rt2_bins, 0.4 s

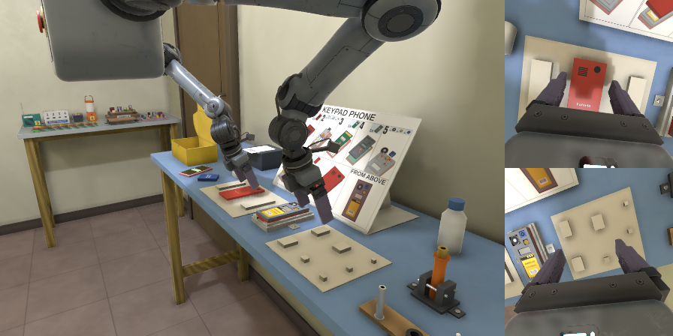R 401 -180 1042, 35 -5 -93, -15 -99 0, 94. L 454 239 976, 42 -1 -91, -1 -100 1, 79. Base. Camera -99 -756 1382, 47 83 -30, 86 -50 -2

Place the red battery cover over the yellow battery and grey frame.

0 128 110 134 126 123 169 0 128 128 128 128 128 128 41 128 128 128
